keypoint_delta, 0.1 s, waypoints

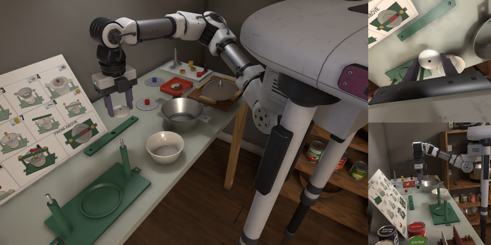R -190 403 595, -1 100 0, 75 1 66, 53. Base. Camera 1360, 0 61 79, 100 -1 0

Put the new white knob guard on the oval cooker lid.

R554501556510501509495499493 B500501500
